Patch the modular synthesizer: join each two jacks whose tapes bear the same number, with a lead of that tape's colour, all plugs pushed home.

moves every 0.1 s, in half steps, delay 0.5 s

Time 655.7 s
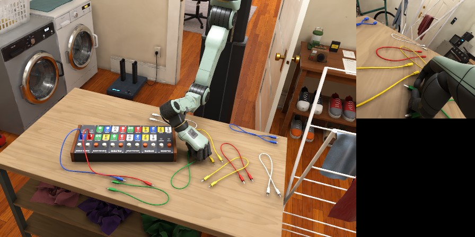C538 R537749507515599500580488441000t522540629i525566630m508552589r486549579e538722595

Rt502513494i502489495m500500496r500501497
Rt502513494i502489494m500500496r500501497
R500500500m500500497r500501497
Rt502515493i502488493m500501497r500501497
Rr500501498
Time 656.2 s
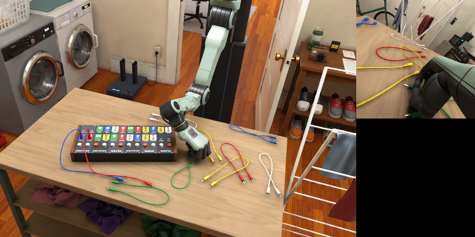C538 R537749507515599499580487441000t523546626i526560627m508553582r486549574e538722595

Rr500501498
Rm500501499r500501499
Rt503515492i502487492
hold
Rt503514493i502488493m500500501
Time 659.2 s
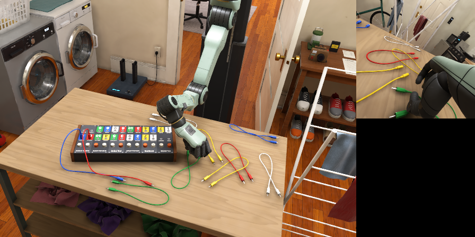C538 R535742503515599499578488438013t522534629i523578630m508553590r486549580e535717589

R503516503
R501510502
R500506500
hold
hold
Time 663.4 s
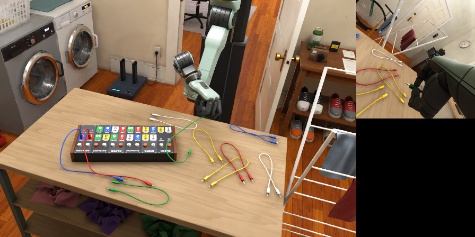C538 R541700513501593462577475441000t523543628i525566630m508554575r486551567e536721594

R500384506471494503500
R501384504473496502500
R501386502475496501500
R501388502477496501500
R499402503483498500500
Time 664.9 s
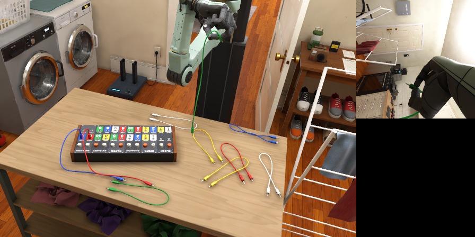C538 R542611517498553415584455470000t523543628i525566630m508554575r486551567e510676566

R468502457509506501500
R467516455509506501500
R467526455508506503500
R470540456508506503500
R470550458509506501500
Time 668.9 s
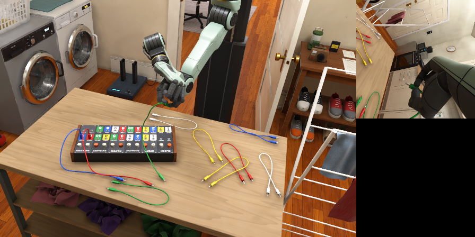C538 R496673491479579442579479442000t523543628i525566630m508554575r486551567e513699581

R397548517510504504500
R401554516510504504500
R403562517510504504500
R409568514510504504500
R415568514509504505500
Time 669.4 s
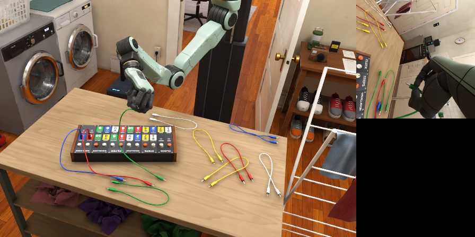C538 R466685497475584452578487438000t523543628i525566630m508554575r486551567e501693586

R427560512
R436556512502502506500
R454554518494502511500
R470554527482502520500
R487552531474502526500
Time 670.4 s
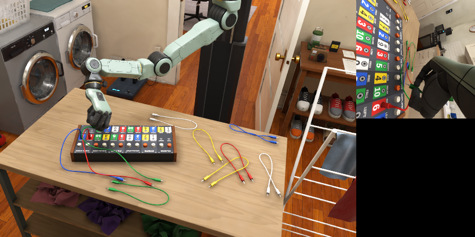C538 R423717507464584458575500434000t523543628i525566630m508554575r486551567e487683594

R500502500
hold
hold
hold
hold
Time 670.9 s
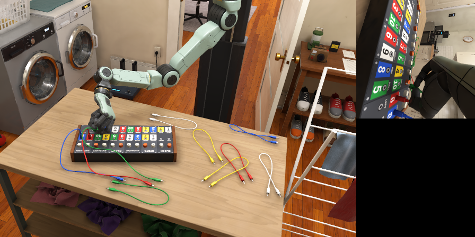C538 R421725512450565443575500434000t523543628i525566630m508554575r486551567e497704605

R502502499
hold
hold
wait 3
Rt502520489i504479484
Rt503521488i505478483
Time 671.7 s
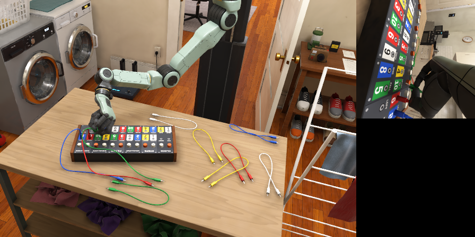C538 R422726512450565443575500434000t523543628i525566630m508554575r486551567e497704605

Rt503523487i505476482
R500498500
hold
hold
R502498499
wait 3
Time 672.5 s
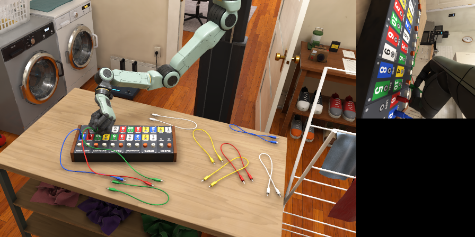C538 R422726512450565443575500434000t523543628i525566630m508554575r486551567e497704605

R501502504487500511500
R502506506472502522500
R502510506466502524500
R502510506466502524500
R502512506467500526500
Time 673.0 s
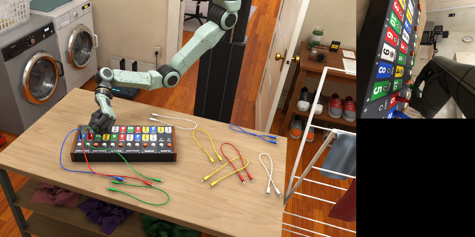C538 R422725512450565443575500434000t523543628i525566630m508554575r486551567e497704605

R505512507470500523500
R502510506480500514500
R501510502
R500510500
R500510500
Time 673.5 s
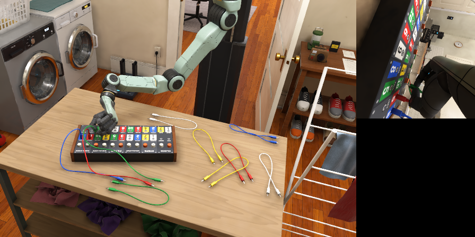C538 R422726512441545433575498434000t523543628i525566630m508554575r486551567e505714612

R500508500
R500508500
R500508500
hold
hold
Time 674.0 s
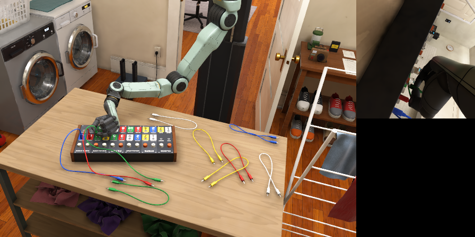C538 R422728513437524426575496434000t523543628i525566630m508554575r486551567e509718615

hold
hold
hold
R503504503
R507506506
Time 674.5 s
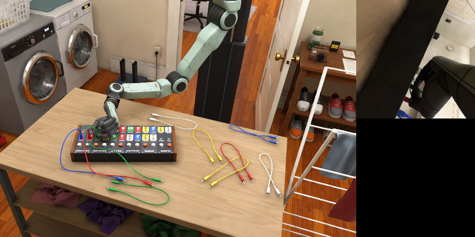C538 R422730513437524426575496434000t522543628i525566631m508554575r486551567e509718615

R507512506
R503516503
R501520502
R501524502
R501524502
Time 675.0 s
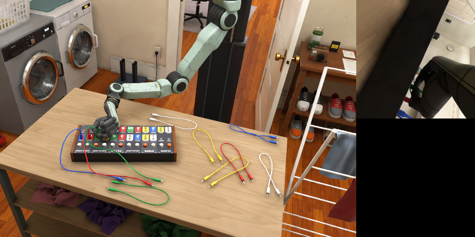C538 R422730513436524426575496434000t522543628i525566631m508554575r486551567e510719616

R501522502
hold
Rt504524486i505476483
hold
hold
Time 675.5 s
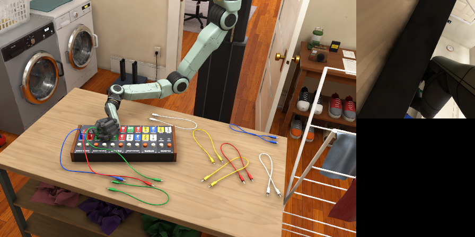C538 R422732514436523426575496434000t522543628i525566631m508554575r486551567e510719616

R502510499500500500500t503512493i503487492
R502500499t500499500i500499500
R502498499i500500499
Rt500499500i500501500
hold
Rt500499500i500501500
Rt500495499i499505499m500500501r500500501
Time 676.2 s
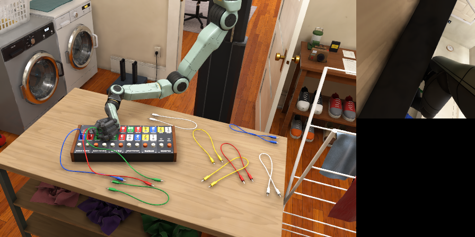C538 R423732514436523426575496434000t521544628i525566631m508554575r486551567e510719616

Rt501490500i499511499m500499506r500498506
R499498498t501489501i498512499m500499507r500499506
Rt501495501i499507500m500500507r500499506
Rt501501500m499500507r500499506
Rt500503500i500499500m499499506r500499506
Rt500502500m500499505
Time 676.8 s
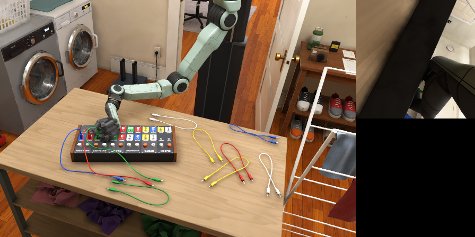C538 R423732514436523426575496434004t521539628i524570631m508554576r486551568e511719616

Rm500500502
R506490510m500500502
R520470524r500499501
R537452528501500497500
R552444522504500494500
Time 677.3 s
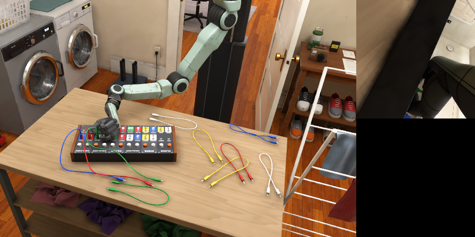C538 R423732514436523426575496434013t522534629i523579630m508553587r486549578e510719616

R567456501509500484500
R585482475515500468500
R592500461521504460500
R586504462522508457500
R577504467522512457500
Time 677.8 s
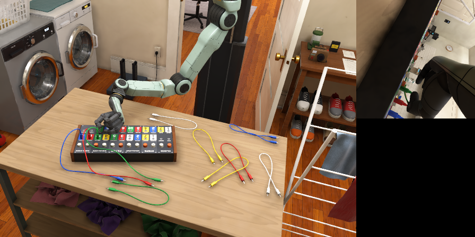C538 R428725519437524427575496434012t522534629i523579630m508552589r486548580e514722619

R571504468523518454500
R567502469523522454500
R565502470522526457500
R564502471522530457500
R560502472519536456500
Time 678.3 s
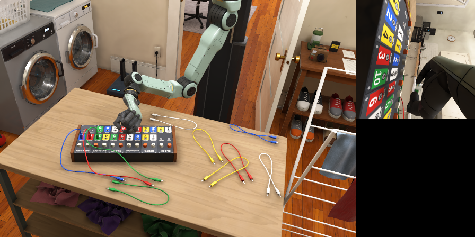C538 R451723512446555436568484429012t522534629i523579630m508552589r486548580e522726616

R556504473518540458500
R554504474515540462500
R552504475514542464500
R551504476514546464500
R551504476513548467500
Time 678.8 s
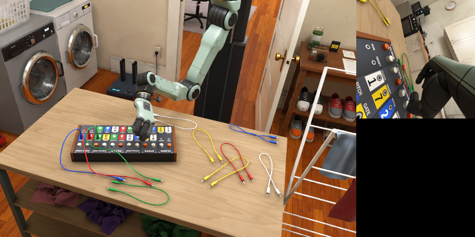C538 R470725505463585463539478411012t522534629i523579630m508552589r486548580e526724607

R551504478510550470500
R550504480506552472500
R550504480505552474500
R549504478504552477500
R549506478502554478500
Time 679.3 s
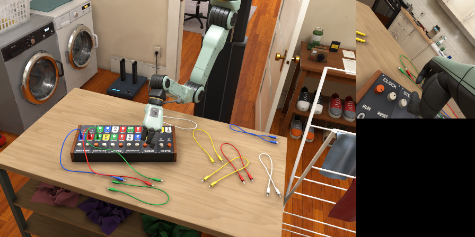C538 R486727499486598487493486401012t522534629i523579630m508552589r486548580e530721598

R550506480501556480500
R551506482500556483500
R553504481497556486500
R557506480494558490500
R559506481494558490500
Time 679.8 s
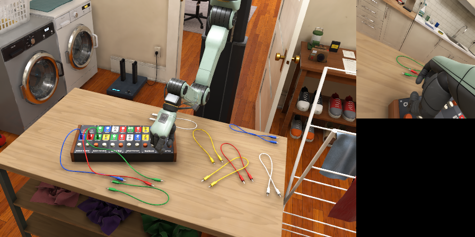C538 R500728494507600494444499417012t522534629i523579630m508552589r486548580e538720591

R561506480493558492500
R564506477490558497500
R570508477490556502500
R576508474489556504500
R577508472491552510500
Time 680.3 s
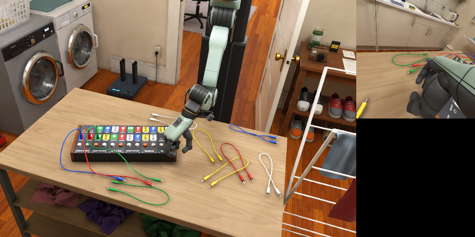C538 R515730488516597484409507458012t522534629i523579630m508552589r486548580e548718586

R575508472494544513500
R571508472497538514500
R560512476501528514500
R549518483506518515500
R544522485507514512500
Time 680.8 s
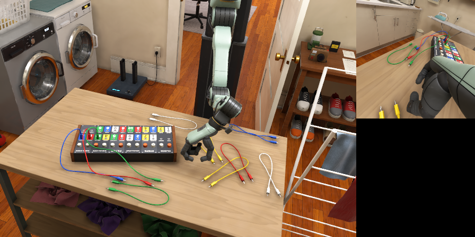C538 R534732481502595469401506511012t522534629i523579630m508552589r486548580e562714579

R528530489504508509500
R511540496501502504500
R501532502
hold
hold
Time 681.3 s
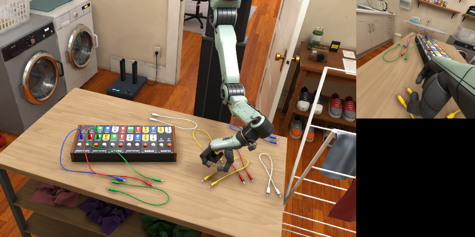C538 R550735475479594472408491538012t522534629i523579630m508552589r486548580e576702568

R500500500
hold
hold
hold
R500502500
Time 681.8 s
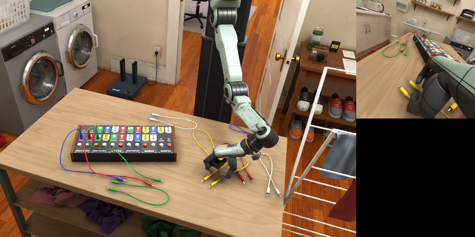C538 R552742474476593473409488540012t522534629i523579630m508552589r486548580e579699565

hold
R500500500
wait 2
R494516485
R489530472
R490530474
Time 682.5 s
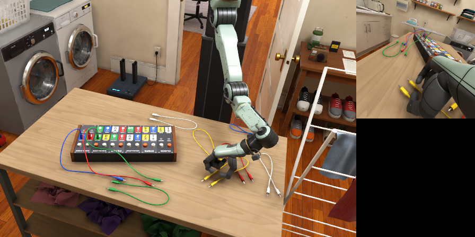C538 R552742474476593473409488540012t522534629i523579630m508552589r486548580e579699565

R493524483
R495518493
R497514499
R500512500
hold
R500506500
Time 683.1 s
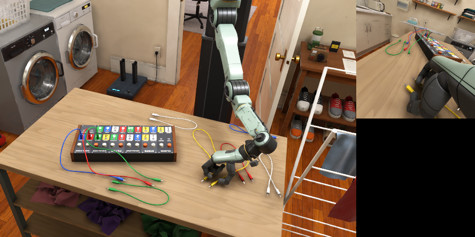C538 R550747470476593474409488540012t522534629i523579630m508552589r486548580e578693561

hold
Rt500499501
hold
Rt500500501i500499501
Rt500504500i500495500
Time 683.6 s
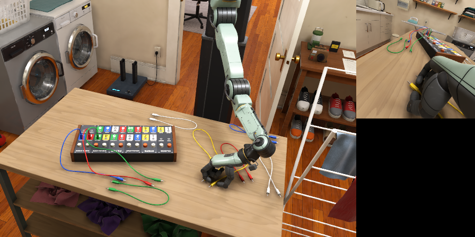C538 R550750469476593473409488540012t522535628i523579630m508552589r486548580e578691559

hold
Ri501495500
Rt500502500i500495500
Ri500495500
Rt500501500i500495500
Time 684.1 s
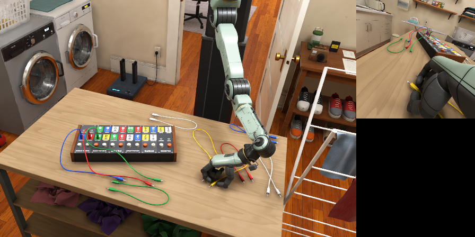C538 R550750469476593473409488540011t522535628i523579631m508552589r486548580e578691559

Rt500502500i500496500
R501504502t500503500i500496500
Rt500504500i500496500
Rt500502499i500498499r500500499
R498504501t501507496i502492495m500500497r500500497
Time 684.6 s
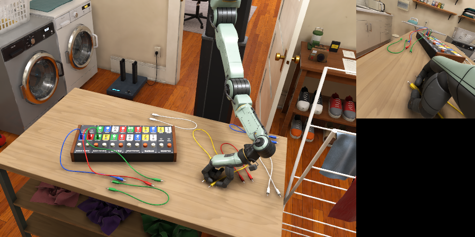C538 R550750469476593473409488540003t522539628i524571630m508552589r486548580e578690559

Rt502513493i503487491m500500496r500500496
R500504500t502514493i503486491
Rt502515493i503485492m500500496r500500496
R498504501m500500496
Rr500500497
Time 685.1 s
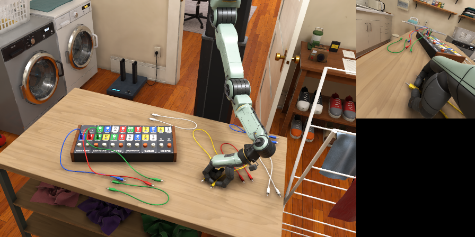C538 R550750469476593473409488540000t522542628i524568631m508552589r486548580e578691559

R500506500m500500496r500501497
hold
Ri503485491m500500496r500501497
hold
Rm500501497r500501497
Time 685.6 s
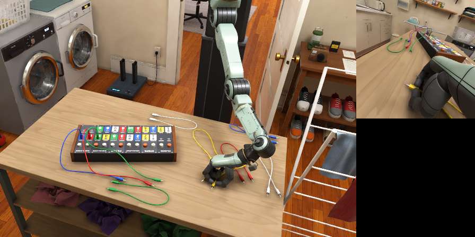C538 R550751469476593473409488540000t522543628i525567630m508553583r486548574e578691559

hold
hold
R500478500499498503500m500501499r500502499
R501454502497494503500
R505438507495492504500t502512494i501489493
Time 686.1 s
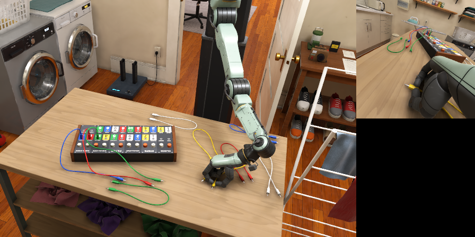C538 R550751469476593473409488540000t522543628i526566630m508553578r486549570e578690559

R508432514494490507500
R513430516492490507500t503515492i501486491
R518430523492490507500
R523430532490488508500
R525432537490486508500
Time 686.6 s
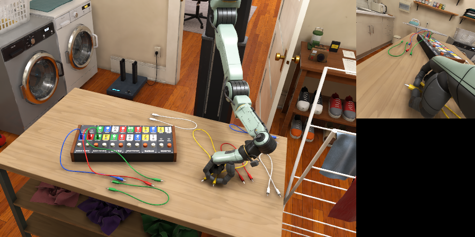C538 R550744469476593471408488537000t522542628i526566630m508554576r486552568e578694562

R529428540488484509500
R533424545487482510500
R534422549485482510500
R538414554483480511500
R539406555481476512500
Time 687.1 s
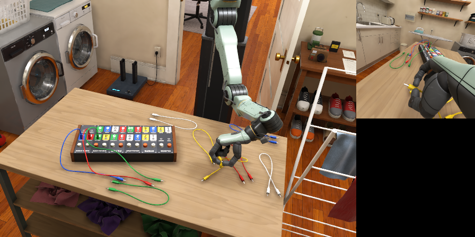C538 R555725475474588461405485528000t523542628i528566631m508554576r486552568e580705571

R539398555478474511500
R538394554477472511500
R534388549477472511500
R528384543476472510500
R522378534475472508500t504516492i500485490
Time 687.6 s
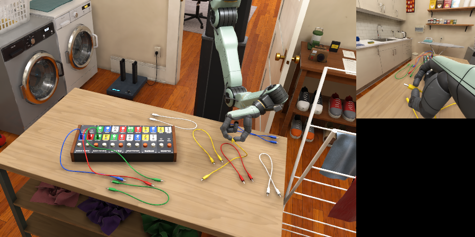C538 R564702487476579444403479513000t523542628i528566631m508554576r486552568e584715583

R517376526476474505500
R512376519478476504500
R508374514478476504500
R504376509480478504500i503486491
R502378506481482501500
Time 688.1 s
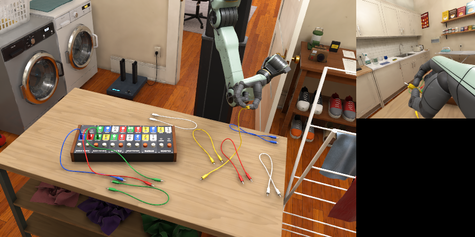C538 R574672500487563424405471492000t523543628i528566630m508554576r486552568e588719591

R501390504485486500500t503515492i503487492
R498406501489488500500t502510495i502491495m500500499r500500499
R493424498495484504500t502508496i501493496
R488436498498478507500t502507497i501495497
R481444495498474512500
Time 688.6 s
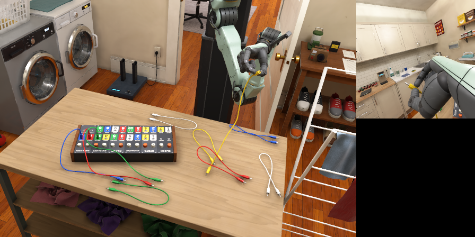C538 R577640503502549413409465479000t523542629i525566630m508554576r486552568e593710580

R472448489498470518500t501508496i501493496
R465454488497468525500t501509495i502492495m500500501r500500501
R458460486495468532500t501511494i502490494
R453466484497470542500t502513493i503488493
R448472484498472550500t502515492i503487492
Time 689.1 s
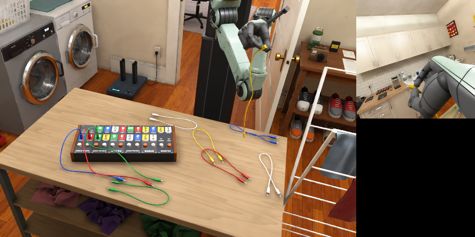C538 R576614503516542411415460465000t524542629i525566630m508554575r486552567e593693565

R443480482501474558500t502516492i502486491
R440490479503478563500t501517491i498484490
R439500477507480566500t502517491
R439510477510482569500
R441522476511482571500
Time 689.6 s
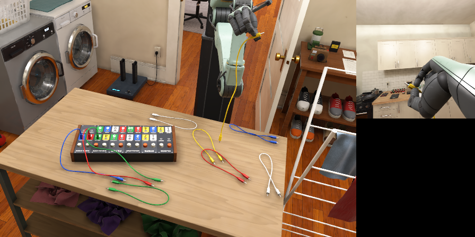C538 R566602499526548416445437446000t524542628i528566631m508554576r486552568e568683554

R441532476512480568500
R444542477513478561500
R447552480516476556500
R450560483515472550500
R457568485514470542500
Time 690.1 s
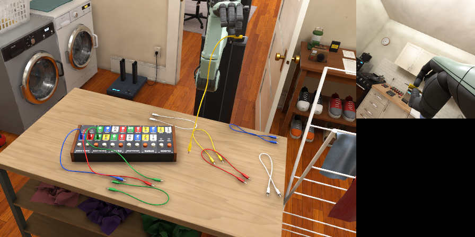C538 R551602494509563423496423436000t523543629i526566631m508554576r486552568e541675552

R464574486513470533500
R470580488512470525500
R478584494507472519500
R486588497503476514500
R487590501503486507500t504516492i502485491
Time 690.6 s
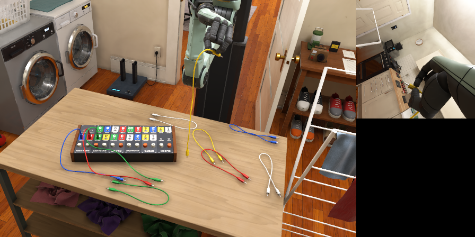C538 R535615489485571431551446433000t523543629i526566631m508554576r486552568e527673556

R482592503505494502500t503512494i501489493m500500499r500500499
R466598507509500501500t503508496i501493496
R453602512512502502500i501493496
R463570510
R485526506i501492496
